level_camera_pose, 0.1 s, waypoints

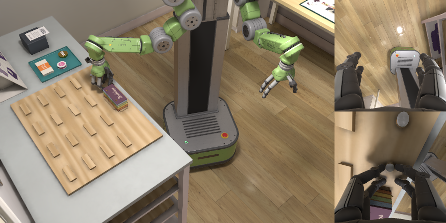R -341 1255 1255, 0 100 0, 56 0 83, 20, tips 18 -18 146, 18 18 146, -18 18 146, -18 -17 146. L 488 1187 1133, 0 100 0, -98 0 -20, 126, tips 18 74 147, 18 -74 147, -18 -74 147, -18 74 147. Base. Camera 1285, -1 76 65, 100 2 0
R415814564500600500556500583020t500500500i500500500m500500500r500500500 L622797533500600500402500480126t500500500i500500500m500500500r500500500 B500500500

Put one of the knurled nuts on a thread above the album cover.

R415814564500600500556500583012t500506499i500494498m500494499r500507498 B500499500
